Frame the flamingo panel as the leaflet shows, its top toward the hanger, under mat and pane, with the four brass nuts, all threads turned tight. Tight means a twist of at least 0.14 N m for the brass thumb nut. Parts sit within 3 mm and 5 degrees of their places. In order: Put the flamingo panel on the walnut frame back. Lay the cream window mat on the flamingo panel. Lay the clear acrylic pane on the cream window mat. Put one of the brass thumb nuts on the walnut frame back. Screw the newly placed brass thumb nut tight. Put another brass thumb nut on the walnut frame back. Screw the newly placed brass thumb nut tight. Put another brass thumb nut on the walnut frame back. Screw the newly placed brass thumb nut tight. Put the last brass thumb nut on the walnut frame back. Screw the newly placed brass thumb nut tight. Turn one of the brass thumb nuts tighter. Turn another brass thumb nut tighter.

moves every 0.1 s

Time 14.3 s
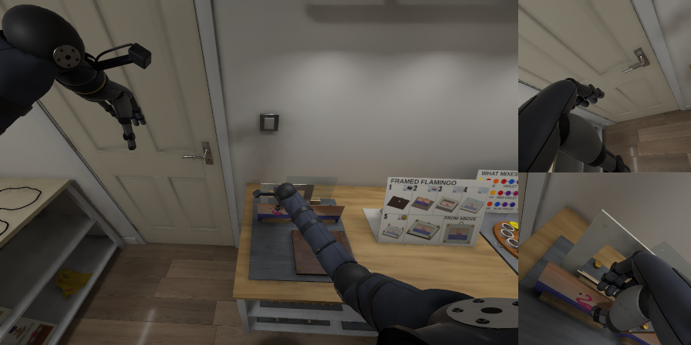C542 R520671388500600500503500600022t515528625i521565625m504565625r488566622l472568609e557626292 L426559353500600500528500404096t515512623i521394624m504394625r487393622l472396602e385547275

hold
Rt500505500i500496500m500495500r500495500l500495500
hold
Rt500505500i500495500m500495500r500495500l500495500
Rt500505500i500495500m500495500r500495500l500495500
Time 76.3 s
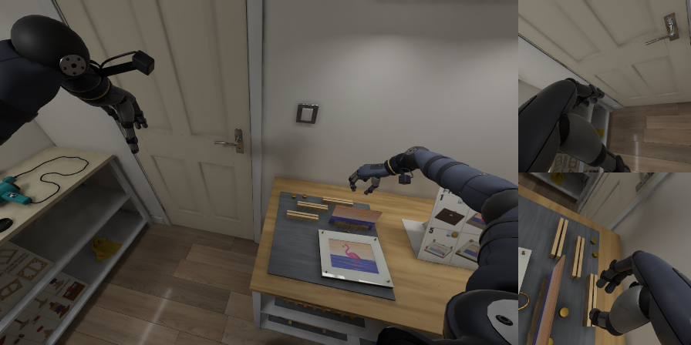C542 R602643385500600500415500553030t515524624i524569625m506569625r490540566l478539560e616571301 L426561353500600500529500404096t515512623i521394624m504394625r487393622l472396602e385549276

R500517500e500518500 L500517500e500518500
R500516500e500517501 L500516500e500516500
R499515500e500515501 L500515500e500515500
R500515500e500515501 L500515500e500515500
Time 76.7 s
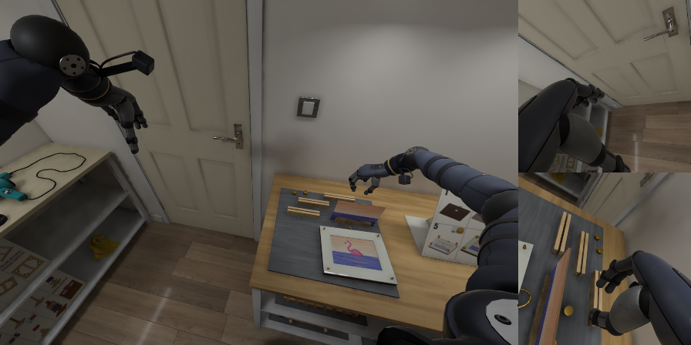C542 R602643385500600500415500553030t515524624i524569625m506569625r490540566l478539560e615571301 L426561353500600500529500404096t515512623i521394624m504394625r487393622l472396602e385549275

R500516500e500517501 L500516500e500517500
R500516500e500517500 L500516499e500517500
R500516500e500516500 L500516500e500516500
R500515499e501516500 L499516500e501515499
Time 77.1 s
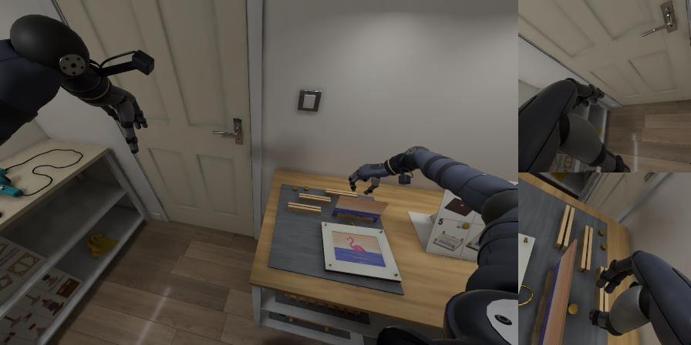C542 R602643385500600500415500553030t515524625i524569625m506569625r490540566l478539560e615571301 L427561353500600500529500404096t515512623i521394624m504394625r487393622l472396602e385549276

R500514499e502517500 L499514500e501516500
R500509500e502513499 L500509499e501513501
hold
hold
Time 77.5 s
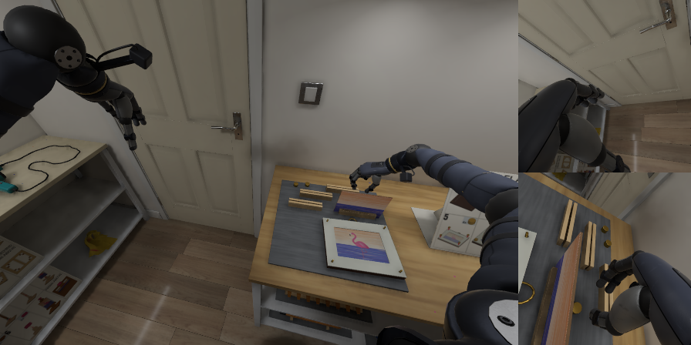C542 R602640385500600500415500553030t515524625i524569625m506569625r490540566l478539560e616570301 L427559353500600500529500404096t515512623i521394624m504394625r487393622l472396602e386547276

hold
hold
hold
R500510500
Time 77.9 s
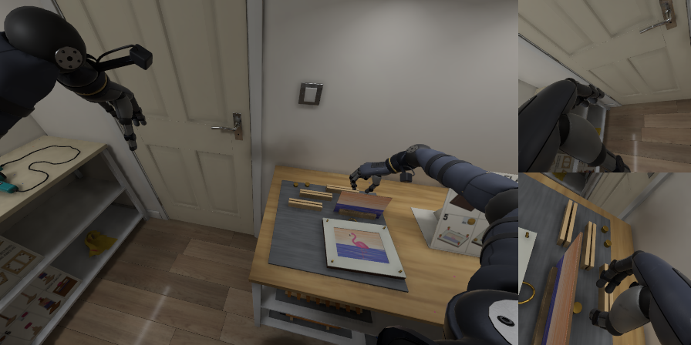C542 R602641385500600500415500553030t515524625i524569625m506569625r490540566l478539560e616570301 L427559353500600500529500404096t515512623i521394624m504394625r487393622l472396602e386547276

R500520499499499500500
R500530499
R500536500
R500536500
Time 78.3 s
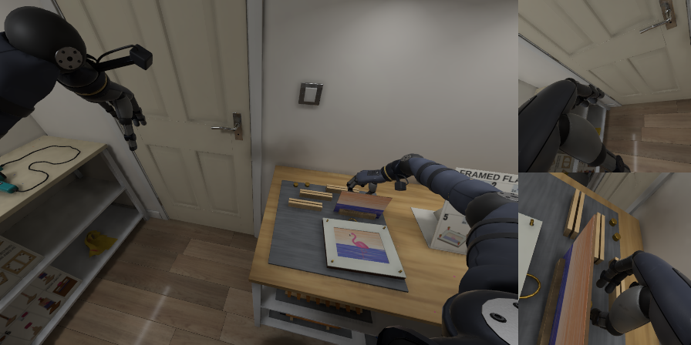C542 R602652385500600499415500552030t515524625i524569625m506569625r490540566l478539560e611576304 L426559353500600500529500404096t515512623i521394624m504394625r487393622l472396602e386547276

R500530500
R500522500
R500515500
R500508500
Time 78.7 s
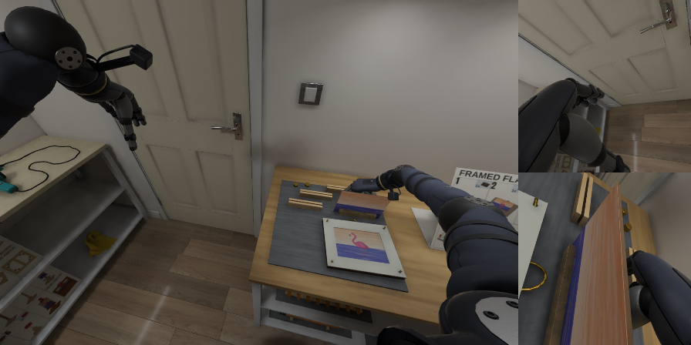C542 R603663385500600499415500552030t515524625i524569625m506569625r490540566l478539560e605583307 L426559353500600500529500404096t515512623i521394624m504394625r487393622l472396602e386547276

hold
hold
hold
Rt500506500i500495500m500496500
hold
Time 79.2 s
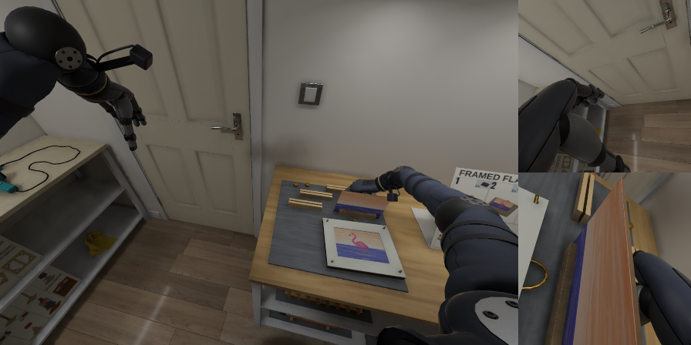C542 R602664385500600499415500552028t515525625i524568625m506569625r490540566l478539560e605583307 L426559353500600500529500404096t515512623i521394624m504394625r487393622l472396602e386547276

Rt500506500i500495500m500496500
Rt500505500i500495500m500496500
Rt500504500i500495500m500496500
Rt499500500i500494500m500496500
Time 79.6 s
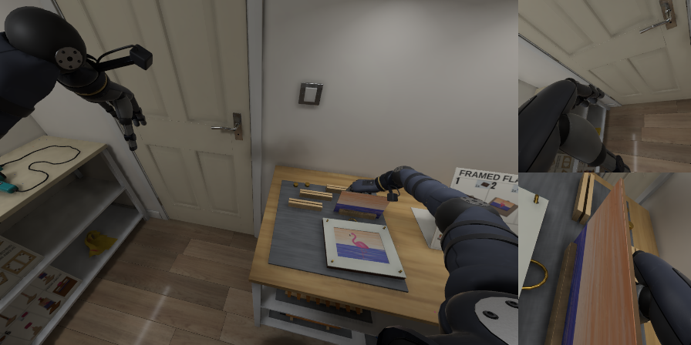C542 R602664385500600499415500552017t515531625i524562626m506563625r490540566l478539560e605583307 L426559353500600500529500404096t515512623i521394624m504394625r487393622l472396602e386547276

Rt500504499i499498499m500499500
Rt501511496i499496498m500497498r500500498l501500498
Rt502518494i499495497m500495497r500500497
Rt502518494i499492497m500493497r500500497l501500497
